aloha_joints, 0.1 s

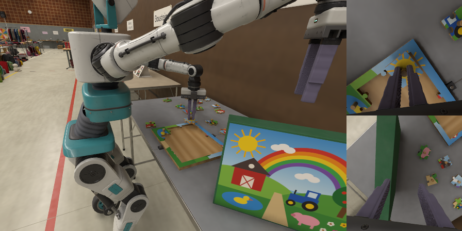R joints 129 62 -106 48 -90 115 -148, 437 -603 357, 1 0 -100, 75 66 1, 58. L joints 80 -4 -87 68 79 -89 -46, 466 -78 66, 0 0 -100, 89 -46 0, 12. Torso joints 323. Base. Camera -20 -818 458, 41 82 -40, 90 -43 4
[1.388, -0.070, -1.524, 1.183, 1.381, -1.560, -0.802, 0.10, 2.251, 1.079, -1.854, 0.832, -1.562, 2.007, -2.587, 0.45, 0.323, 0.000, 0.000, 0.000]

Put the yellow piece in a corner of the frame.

[1.376, -0.114, -1.534, 1.116, 1.371, -1.542, -0.876, 0.00, 2.251, 1.079, -1.854, 0.832, -1.562, 2.008, -2.587, 0.45, 0.323, 0.000, 0.000, 0.000]
